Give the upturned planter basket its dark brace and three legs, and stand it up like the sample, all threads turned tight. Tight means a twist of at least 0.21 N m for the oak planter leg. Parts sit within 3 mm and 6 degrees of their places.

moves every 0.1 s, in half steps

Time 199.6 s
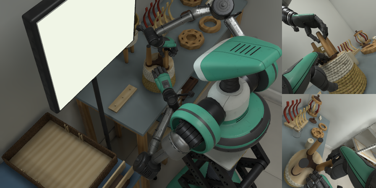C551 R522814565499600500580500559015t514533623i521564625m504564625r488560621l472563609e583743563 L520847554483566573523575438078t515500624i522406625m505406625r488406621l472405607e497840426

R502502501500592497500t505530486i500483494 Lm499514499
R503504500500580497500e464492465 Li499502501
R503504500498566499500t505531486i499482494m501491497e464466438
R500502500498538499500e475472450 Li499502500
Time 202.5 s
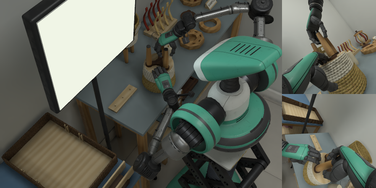C551 R523813565501600501400501501036t515521624i521573625m504572625r488572621l472575609e631760579 L520847554483565574523575438078t515500624i521407625m504407625r488406621l472405607e497841426

R500504506497406500500
R500502506497400500500
R500500503497398500500
R499502502497396500500
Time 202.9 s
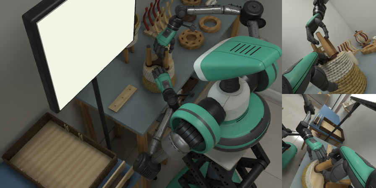C551 R524813566500600501430501429036t515521624i521573625m504572625r488572621l472575609e621770582 L520847554483565574523575438078t515500624i521407625m504407625r488406621l472405607e497841426

R499502502497396500500
R499500502498396499500e403504491
R499500502500396500500
R499500502500396500500e403486475
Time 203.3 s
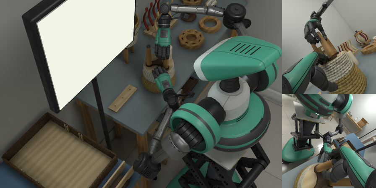C551 R524813566499600500501500400036t515521624i521573625m504572625r488573621l472575609e602772581 L520847554483566574523575438078t515500624i521407625m504407625r488406621l472405607e498840426

R497502503501396498500
R497500503501410498500
R499502502501438498500e454492480
R499500502501464498500
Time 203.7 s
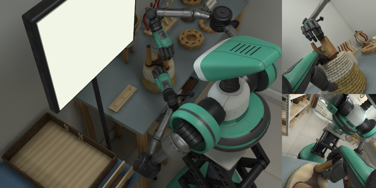C551 R524814565500600499560499420036t515521624i521573625m504572625r488573621l472575609e587770576 L520847554483565574523575438078t515500624i521407625m504406625r488406621l472405607e498840426

hold
hold
Lm500512499
hold
Rt500504500i500495500m500496500r500496500l500495500
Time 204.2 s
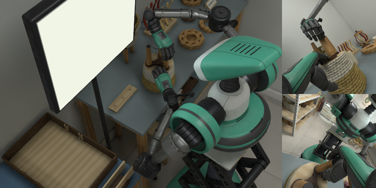C551 R524814566500600500565500424036t515521624i521572625m504572625r488572621l472575609e585770575 L520847554483566574523575438078t515500624i521407625m504406625r488406621l472405607e498840426

R497500500t500509500i500490500m500490500r500490500l500489500
R496500499t500510500i500489500m500489500r500489500l500489500
Rt500509500i500495500m500496500r500496500l501495500
R499502502500502500500t500502501i500501500m500501500r500497500l501497500
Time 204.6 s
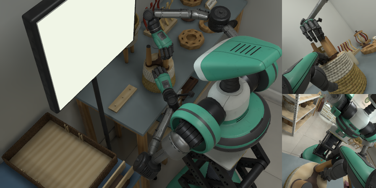C551 R523814565500600500565500424019t515530624i521565626m504564625r488563621l472565609e585770575 L520847554483566574523575438078t515500624i521407625m504406625r488406621l472405607e498840426

Rt500502499i500495499m500498499r500495500l500495500
R499502502500510500500t502516494i499487496m500493498e506496502
R499500502500524500500t503529487i499480493m500489496e513494506
R499500502500546500500t504533485i499479492m500489496
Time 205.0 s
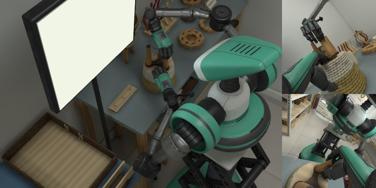C551 R523814565500600500554500416015t515532623i522563625m504563625r488558621l472560609e586769575 L520847554483566574523575438078t515500624i521407625m504406625r488406621l472405607e497840426

R500500500500576500500i499478492m501489496 Li501502500
R501500498500598500500m501488496r500498500l500498500e580500529 Lm500513500
R501500498500606500500t504530486i497479492m501489496
R500500500501606498500t504527488i496482493m500490496e599492519 Lm500512500
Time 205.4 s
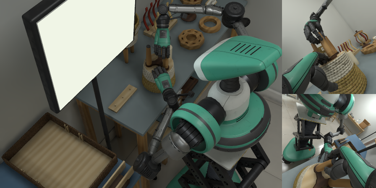C551 R523814565501600500485500401015t515532623i523562626m504562625r488556621l472558609e602769581 L520847554483565574523575438078t515500624i521407625m504407625r488406621l472405607e498840426

R500500500501606498500t504523491i497484494m500491496 Li500501500
R498502499502606501500t503519493i498486495m500493497e598488502
R497502500502606501500t503517494i499487496m501494498
R497502500500604500500t502516495i498488496
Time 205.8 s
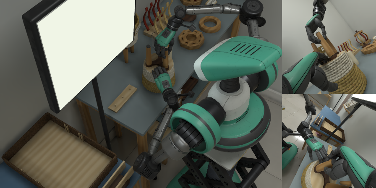C551 R523814565501600500419501441016t515531623i522562626m504562625r488556621l472558609e622767582 L520847554483566574523575438078t515500624i521407625m504406625r488406621l472405607e498840426

R497500500500598500500i498489496m501495498e553472487
R497502500500594500500
R496502502500592500500 Li500501501
R496502502501590498500t503521493i499487496m500494498
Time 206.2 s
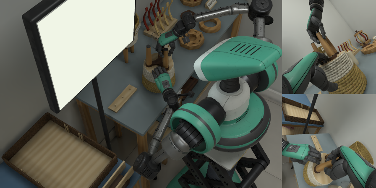C551 R523814565500600500400500507016t515530624i521562625m504561625r488556621l472558609e631761579 L520847554483566574523575438078t515500624i521406625m504406625r488406621l472405607e497840426

R496502502501592498500t504524491i499485495m500493498
R496502502501596498500t504525491e456472497
R496502502501600498500
R495502503501604498500t504523491i499486495 Li501502500
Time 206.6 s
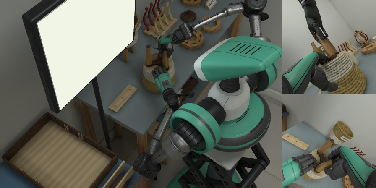C551 R523813565500600499429500571015t515531624i521562625m503561625r488556621l472558609e622754578 L520847554483566574523575438078t515500624i521406626m504406625r488406621l472405607e497840426

R495502503501608498500t504522492m501494497e399454477 Lm501513500
R495502503503608497500t504520493i499488496m501495498
R495502503501608496500t504519494e395468463
R497502503500608497500t504518494i499489496e402480461
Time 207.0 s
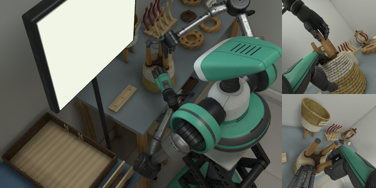C551 R522814565500600499492500600016t514531624i522562625m504561625r488556621l472558609e602746572 L520847554483566573524575438078t515500624i521406626m504406626r488406621l472405607e498840426

R497502503501608498500 Li500502500
R497502503501608496500e419498463
R499502502500608497500i499490497e427488454
R499502502500608497500t504519494i498489497e441492458 Lm500514499
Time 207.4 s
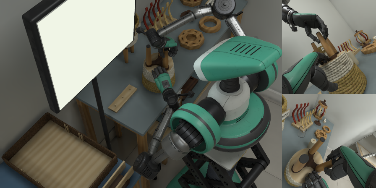C551 R522814565500600500573500568016t515531624i522562625m504562625r488556621l472558609e585744564 L520847554483566573524575438078t515500624i521407625m505406626r488406621l472405607e498840426

R499502502498600499500t504520493i498488496e449498465
R499504502498586499500e462502473 Li499502500m499514499
R500504500498576499500e462478449
R498502499498556499500e467468440
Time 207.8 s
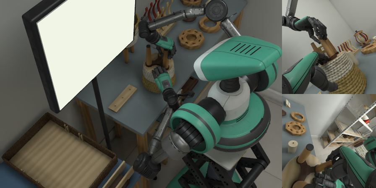C551 R523814566501600501599499513016t514531624i521562625m504562625r488556621l472558609e576741555 L520847554483566574523575438078t515500624i521407625m504406625r488406621l472405607e497840426

hold
R497502500497506500500t505521493i500487496m501494498
Rm501493497
Rt504520494
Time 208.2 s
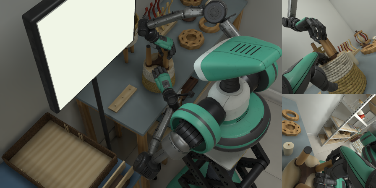C551 R523814566501600500600499507016t515531623i522562626m504562625r488556621l472558609e574739551 L520847554483566574523575438078t515500624i521407625m504406625r488406621l472405607e497840426

R497502500500498500500t502510497i499494498m500497499
R496502502500496500500t499500500i499500500m499500500
R496502502499486502500t500499500i499501500m500501500r500501500l500501500e504504508 Li501502500
R497502500497474500500t500498500i499501500m500501500r500502500l500502500e510506516
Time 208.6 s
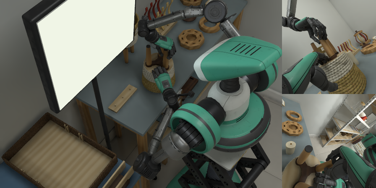C551 R523814566500600500599500514019t515530624i521565626m503564626r488556621l472558609e575739552 L520847554483566574523575438078t515500624i521407625m504406625r488406621l472405607e497840426

R497502500498448499500t500498500i500502500m501502500r500503500l500503500e521500518
R497502500500418500500t500496500i500503500m500503500r500504500l500504500 Li500501501m500514499
R498500499499402502500t500492500i500508499m500509499r500512500l501510500e543486523
R497498497499398502500m500508499l500512500 Lm500513499
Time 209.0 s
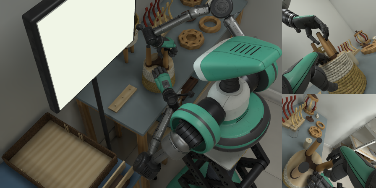C551 R522814565500600500579500562027t515525624i521568626m504568626r488562621l472563609e581738556 L520847554483565574523575438078t515500624i521407626m504407625r488406621l472405607e497840426

R497498500499398502500i500504500m500505500r500510500l500510500
R498500499500398500500i500501500r500506500l500507500
R500500500500398500500e575486526 Li500501500
R500500500497398500500t500500501
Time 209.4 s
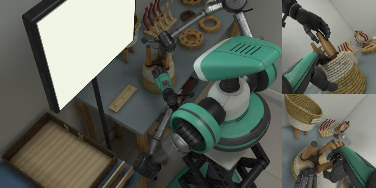C551 R522814565500600500503500600037t515521624i521572625m504573625r488573621l472575609e595734562 L520847554483565574523575438078t515500624i521407626m504407625r488406621l472405607e497840426

R501500498497396500500e595530552
R503500500499396502500
R502500501499398502500
R500500500499398502500 Li500501500
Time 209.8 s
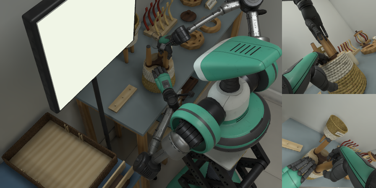C551 R522814565501600500439500579036t515521625i521572625m504573625r488573621l472575609e616742572 L520847554483565574523575438078t515500624i521407626m504407625r488406621l472405607e497841426

R502502501497400500500e581570534
R502502504497406500500
R500502506496412502500
R499502504496414502500 Lm500512499
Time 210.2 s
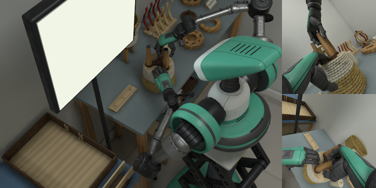C551 R523814565501600501401501511036t515521625i521572625m504573625r488573621l472575609e629755578 L520847554483565574523575438078t515500624i521407626m504407625r488406621l472405607e497840426

R499500504497414500500e500568521
R500500506497410500500e485578524 Li500500499
R503504505497404500500
R500504503497400500500 Lm500512500
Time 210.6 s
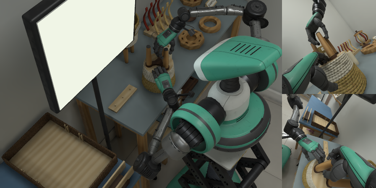C551 R523814565500600501416501445036t515521625i521572625m504573625r488573621l472575609e626768582 L520847554483566574523575438078t515500624i521407625m504407625r488406621l472405607e497840426

R499500502497396500500
R499500502497394500500e412508502
R499502502497396500500 Li500500501
R499500502498396499500
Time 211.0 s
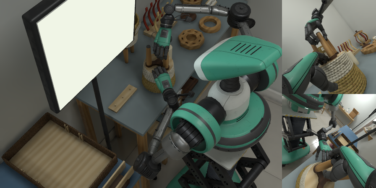C551 R523814566499600500470500405036t515521625i521572625m504573625r488573621l472575609e609771582 L520847554483566574523575438078t515500624i521407625m504407625r488406621l472405607e498840426

R499502502498396499500e399498480
R497502503500396500500e405484472
R497500503501398498500 Li500501500
R499498502501420498500
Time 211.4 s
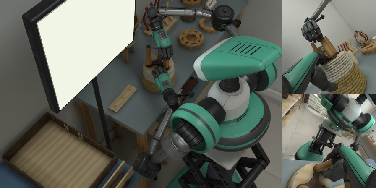C551 R523814566499600499546500411036t515521625i521572625m504573625r488573621l472575609e590771577 L520847554483565574523575438078t515500624i521406625m504407625r488406621l472405607e498840426

R499500502501450498500e463490482 Lm499512500
R500500503501476498500
R500500503501492498500 Li500501500
hold
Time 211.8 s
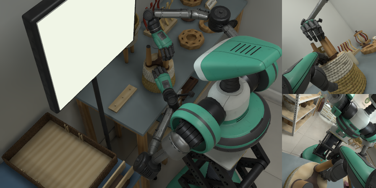C551 R523814566500600499566499424036t515521625i521572625m504573625r488573621l472575609e585769575 L520847554483566574523575438078t515500624i521406625m504407625r488406621l472405607e498840426

hold
Rt500503500i500499500m500498500r500499500l500499500
Rt500508500i500493500m500492500r500493500l500493500
Rt500511500i500488500m500488500r500489500l500489500
R500500500500502500500t501510498i500496499m501497499r500494500l500494500 Li501502500
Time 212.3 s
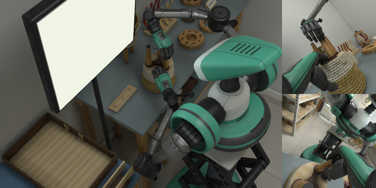C551 R523814566500600500565499424020t515530625i521565626m504564626r488565621l472567609e585769575 L520847554483566574523575438078t515500624i521406625m504406625r488406621l472405607e498840426

Rt500501500i500499500m500498500r500499500
R499500502500504500500t501507498i500495499m500497499r500497500l500496500
R499500502500518500500t502521493i500487497m500492498r500493500l500493500
R499500502500536500500t504533485i499480493m501489496 Li500501501m500512500
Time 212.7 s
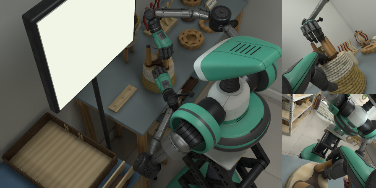C551 R523814566500600500557500418016t515532624i522564625m504563625r488560622l472561610e586770575 L520847554483566574523575438078t515500624i521407625m504406625r488406621l472405607e498840426

R502502501500564500500t505535483i499479492m501489495e548498520
R501502498501590498500t505534484
R501500498501604498500t505533485e590496527
R501500498500606500500t505531486i497480493
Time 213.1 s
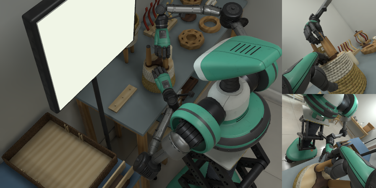C551 R523814566501600500493500400015t514533624i523564625m504563625r488558621l472560609e600769580 L520847554483565574523575438078t515500624i521407626m504407625r488406621l472405607e498840426

R501502498500606500500t504528488i497482494m500490497
R498502499502608501500t504525490i498485495m500492497e600492509
R497502500502608501500t504522491i499486495
R497502500500606500500t503519493i499488496m501494498e580480492 Lm501512500
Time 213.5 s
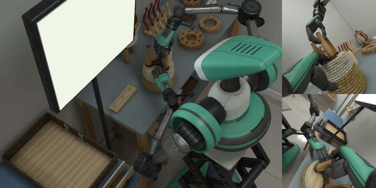C551 R523814565501600501430501428016t515533624i521564626m503563625r488558621l472560609e621768582 L520847554483565574523575438078t515500624i521407626m504407625r488406621l472405607e498840426

R496502499500600500500t502517494i499489496
R496502499500594500500i499488496m501495498
R496502502500592500500t503520493e522466487 Li501502499
R496502502501590498500t503523492i499487496m500494498
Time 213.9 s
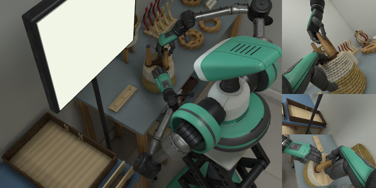C551 R523814565500600500400500492016t515531624i521563625m504562625r488558621l472560609e631762579 L520847554483565574524575439078t515500624i521407626m504406626r488406621l472405607e498841426

R496502502501590498500t504526490i500485495m500493497
R496502502501594498500t504527489e461474496
R495502503501598498500i499485495
R495502503503604497500t504526490 Li500501501
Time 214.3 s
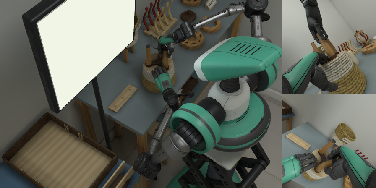C551 R523814565500600499424501565016t514532624i521563625m503562625r488558621l472560609e624755578 L520847554483566573524575438078t515500624i521407625m504406626r488406621l472405607e498840426

R495502503503608497500e401454481
R493502505503608497500 Lm500513499
R496502505503608497500e394468468
R496502505503608497500t505524491i499487496e397472460
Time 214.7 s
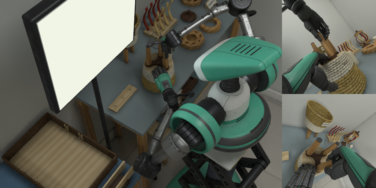C551 R522814565499600499494501600016t514532624i521563625m503562625r488558621l472560609e604747573 L520847554483566573524575438078t515500624i521406625m504406625r488406621l472405607e498840426

R498502506503608497500 Li500502500
R499502504501608496500e415498465
R499504504500608497500t504523492m501494498e425488455 Lm500514499
R500504503500608497500e435486453
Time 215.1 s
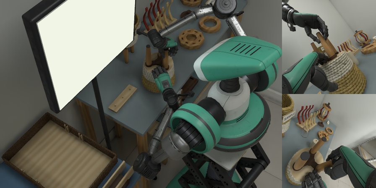C551 R522814565499600500560501580016t514532624i520563625m503562625r488558621l472560609e586744565 L520847554483566573523575438078t515500624i521407625m504406625r488406621l472405607e497840426

R500502503500604497500t504522492i500488496e444496461
R499502502500592497500 Li499502501
R500504500500580497500t505521493e463492463
R500504500498566499500e461464435
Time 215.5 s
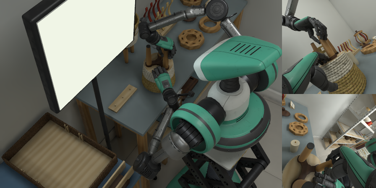C551 R523814566500600501598500517016t514532624i521563625m504563625r488558621l472560609e577743557 L520847554483566574523575438078t515500624i521407626m504407625r488406621l472405607e497840426

R498502499498538499500t505523492i499487496e475472450
hold
Li500502500
hold
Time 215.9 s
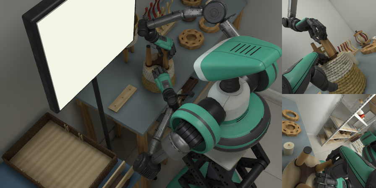C551 R523814566500600500600500507016t514532624i521564625m504563625r488558621l472560609e574739551 L520847554483566574523575438078t515500624i521407626m504407625r488406621l472405607e497840426

Rt503514495i499491497m500495498
R499502502497496500500t501503499i500498499m500499499
R499504502497490500500t500499500i500501500m500501500r500501500l500501500e504504508 Li500502500m499514499
R497502500498478499500t500499500i500502500m500502500r500502500l500502500e510506513
R497502500498460499500t500499500i500502500m500502500r500503500l500503500e513506519
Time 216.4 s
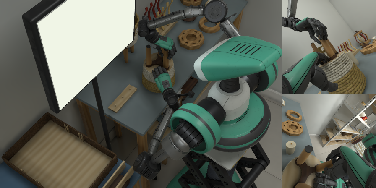C551 R523815566500600500599500515020t514530624i521565625m503564625r488559621l472561609e575739553 L520847554483566574523575438078t515500624i521407626m504407625r488406621l472405607e497840426

R496502499500430500500t500498500i500503500m500502500r500503500l500503500
R497500497499406502500t501493500i500506500m500506500r500510500l500508500e536488520 Lm499513499
R498498496497398500500t501491500i500506500m501509500r500510500l500512500 Li500501499
R498498499500398500500t501493500m501506500r500510500l501510500
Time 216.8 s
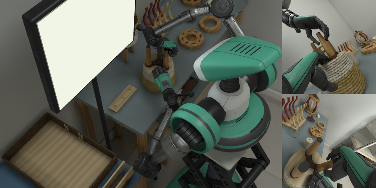C551 R522815566500600499571500570032t515524624i521571625m504571625r488567621l472569610e583737557 L520847554483565574523575438078t515500624i521407625m504407625r488406621l472405607e497841426

R497498500500398500500t500497500l500506500
R498500499499398502500
R500500500499398502500m500499500e583494531 Li500500501
R500500500497396500500e590518545
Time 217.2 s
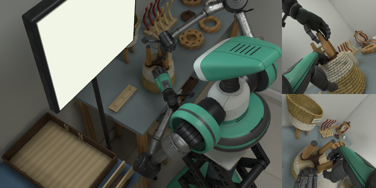C551 R522814565500600500501500600037t515521624i521572625m504573625r488573621l472575610e598735563 L520847554483565574523575438077t515500624i521407625m504407625r488406621l472405607e497841426

R500500500498396499500
R502502501499398502500
R500500500499398502500e597562546 Lm500512500
R502502501497400500500
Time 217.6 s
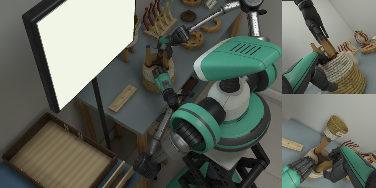C551 R522814565501600500430500571037t515521624i521572625m504572625r488573621l472575610e619744573 L520847554483565574523575438078t515500624i521407625m503407625r488406621l472405607e497840426

R502502504497404500500
R502502504496408502500
R500502503496412502500 Lm501512500
R499500504497414500500e512564520
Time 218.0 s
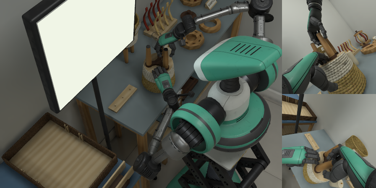C551 R523814565501600500401501517036t515521624i521572625m504572625r488573621l472575610e630757578 L520847554483565574523575438078t515500624i521407625m504407625r488406621l472405607e498840426

R499500504497412500500e493574523
R502504504497406500500
R502502504497400500500
R500500503497398500500
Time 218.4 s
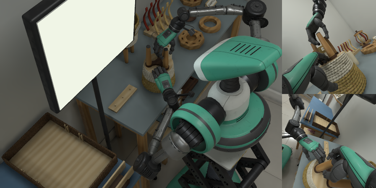C551 R523814566501600501418501443036t515521624i521572625m504572625r488573621l472575610e624768582 L520847554483565574523575438078t515500624i521407625m504407625r488406621l472405607e498840426

R499502502497396500500 Lm500512500
R497502503499396502500
R497502503499396502500e403504491
R499502502498396499500
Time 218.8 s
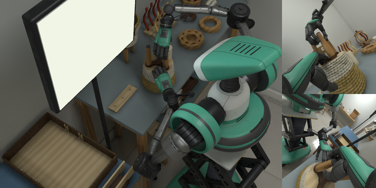C551 R523814566499600500481500402036t515521624i521572625m504572625r488573621l472575610e606772582 L520847554483565574523575438078t515500624i521407625m504407625r488406621l472405607e498840426

R499500502501396498500e403492475
R499502502501396498500e408486469
R497500503501410498500
R497500503501438498500
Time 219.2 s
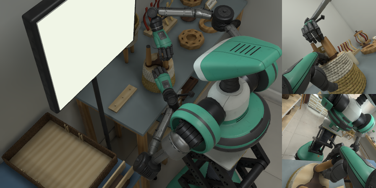C551 R523814566500600499553499415036t515521624i521572625m504572625r488573621l472575610e588771576 L520847554483565574523575438078t515500624i521406625m504406625r488406621l472405607e498841426

R500500503501464498500e475490486
hold
hold
hold
Rt500504500i500495500m500495500r500495500l500496500
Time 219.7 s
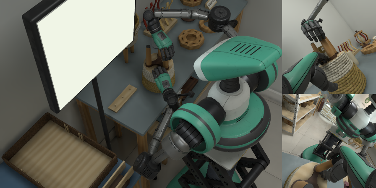C551 R523814566500600499565499424036t515521624i521572625m504572625r488573621l472575610e585769575 L520847554483566574523575438078t515500624i521406625m504406625r488406621l472405607e498840426

R497500500t500510500i500490500m500489500r500490500l500490500 Lm499513500
Rt500511500i500489500m500489500r500489500l501489500
Rt500504499i500498499m500499499r500494500l501494500
R499502502500502500500t501513496i499493497m500498498r500497500l500497499
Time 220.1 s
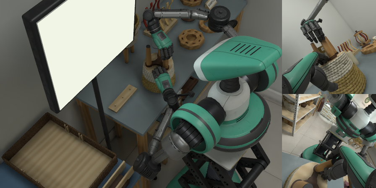C551 R523814566500600500565499424020t515529624i522564626m504563625r488562621l473564610e585769575 L520847554483566574523575438078t515500624i521406625m504406625r488406621l472405607e498840426

R499502502500506500500t503526490i499487495m500495497
R499500502500518500500t504532486i499482494m500492497l500499500
R500500500500534500500i499482493m500492497
R501500498500564500500t505531486i499479493m500490497r500498500l500498500e548498520 Li500502500
